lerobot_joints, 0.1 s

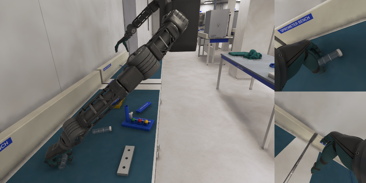R joints -17 131 -11 116 83 -17 50, 505 -427 327, 0 0 -100, 100 0 0, 96, tips 15 -12 123, 21 106 124, 4 106 125, -13 107 122. L joints 41 61 -76 40 140 -23 -41, 517 660 22, 5 -17 -98, -96 -28 0, 45, tips 15 -17 124, 24 -77 125, 6 -77 125, -10 -40 67. Torso joints 575. Base. Camera 78 1127 555, 18 -91 -38, -98 -17 -5
{"right_j1.pos": -16.6, "right_j2.pos": 131.3, "right_j3.pos": -11.1, "right_j4.pos": 116.2, "right_j5.pos": 82.6, "right_j6.pos": -16.5, "right_j7.pos": 50.0, "right_grip.pos": 100, "right_thumb_x.pos": 14.9, "right_thumb_y.pos": -12.0, "right_thumb_z.pos": 123.1, "right_index_x.pos": 21.1, "right_index_y.pos": 105.7, "right_index_z.pos": 124.2, "right_middle_x.pos": 4.0, "right_middle_y.pos": 106.3, "right_middle_z.pos": 125.3, "right_ring_x.pos": -12.5, "right_ring_y.pos": 106.7, "right_ring_z.pos": 121.6, "left_j1.pos": 40.6, "left_j2.pos": 61.3, "left_j3.pos": -75.9, "left_j4.pos": 39.9, "left_j5.pos": 140.3, "left_j6.pos": -23.3, "left_j7.pos": -41.4, "left_grip.pos": 47, "left_thumb_x.pos": 15.2, "left_thumb_y.pos": -16.9, "left_thumb_z.pos": 124.2, "left_index_x.pos": 23.9, "left_index_y.pos": -77.0, "left_index_z.pos": 125.4, "left_middle_x.pos": 6.2, "left_middle_y.pos": -77.4, "left_middle_z.pos": 125.1, "left_ring_x.pos": -10.0, "left_ring_y.pos": -40.1, "left_ring_z.pos": 66.6, "t1.pos": 575.3, "forward.pos": 0.0, "left.pos": 0.0, "turn_left.pos": 0.0}

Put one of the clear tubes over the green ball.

{"right_j1.pos": -16.6, "right_j2.pos": 131.3, "right_j3.pos": -11.1, "right_j4.pos": 116.2, "right_j5.pos": 82.6, "right_j6.pos": -16.5, "right_j7.pos": 50.0, "right_grip.pos": 100, "right_thumb_x.pos": 14.9, "right_thumb_y.pos": -12.0, "right_thumb_z.pos": 123.1, "right_index_x.pos": 21.1, "right_index_y.pos": 105.6, "right_index_z.pos": 124.3, "right_middle_x.pos": 3.9, "right_middle_y.pos": 106.3, "right_middle_z.pos": 125.3, "right_ring_x.pos": -12.6, "right_ring_y.pos": 106.7, "right_ring_z.pos": 121.6, "left_j1.pos": 40.7, "left_j2.pos": 61.3, "left_j3.pos": -76.0, "left_j4.pos": 40.0, "left_j5.pos": 140.2, "left_j6.pos": -23.2, "left_j7.pos": -41.3, "left_grip.pos": 45, "left_thumb_x.pos": 15.3, "left_thumb_y.pos": -19.2, "left_thumb_z.pos": 124.3, "left_index_x.pos": 23.9, "left_index_y.pos": -74.6, "left_index_z.pos": 125.4, "left_middle_x.pos": 6.2, "left_middle_y.pos": -74.9, "left_middle_z.pos": 125.1, "left_ring_x.pos": -10.0, "left_ring_y.pos": -40.1, "left_ring_z.pos": 66.7, "t1.pos": 575.3, "forward.pos": 0.0, "left.pos": 0.1, "turn_left.pos": 0.0}
